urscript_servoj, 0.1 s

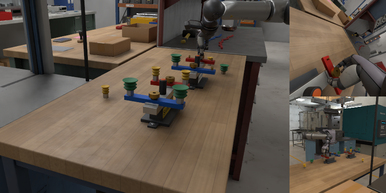R joints 153 89 28 117 56 98 -79, 406 -417 973, 0 3 -100, 23 -97 -3, 19, tips 13 17 104, 12 63 105, 6 36 62, -8 34 55. Torso joints 774. Base. Camera 333 636 1204, 25 -90 -37, -96 -28 2
servoj([2.6667, 1.5583, 0.4889, 2.0434, 0.9823, 1.7152, -1.3745])
rq_move(193)
set_thumb([0.013, 0.017, 0.104])
set_index([0.012, 0.063, 0.105])
set_middle([0.006, 0.036, 0.062])
set_ring([-0.008, 0.034, 0.055])
set_torso([0.774])
set_base([0.000, 0.000, 0.0000])

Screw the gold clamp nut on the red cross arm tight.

servoj([2.5764, 1.9160, 0.7694, 2.1293, 0.8720, 1.5095, -2.1841])
rq_move(195)
set_thumb([0.014, 0.017, 0.104])
set_index([0.012, 0.062, 0.105])
set_middle([0.006, 0.036, 0.061])
set_base([0.000, 0.000, -0.0003])
